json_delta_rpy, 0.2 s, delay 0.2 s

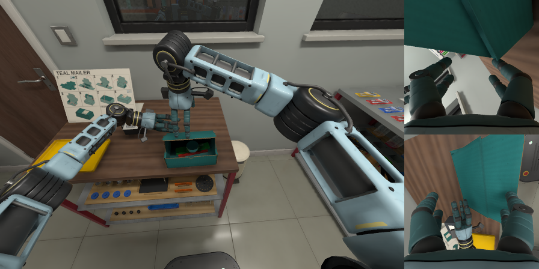R 526 12 975, 20 -4 -98, -96 19 -21, 112, tips 19 -66 131, 19 67 131, -19 65 131, -19 -66 131. L 617 70 861, 10 -90 -42, 58 40 -71, 68, tips 19 43 131, 19 -42 131, -19 -43 131, -19 42 131. Base. Head -6 46. Camera 135 -7 1293, 69 -7 -72, -10 -100 0

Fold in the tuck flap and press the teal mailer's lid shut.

{"right": {"position": {"x": -3.8, "y": -0.6, "z": -5.4}, "rotation": {"roll": -0.1, "pitch": -0.3, "yaw": -0.5}}, "left": {"position": {"x": -1.4, "y": -1.2, "z": -1.1}, "rotation": {"roll": -0.1, "pitch": 0.0, "yaw": -0.5}}}
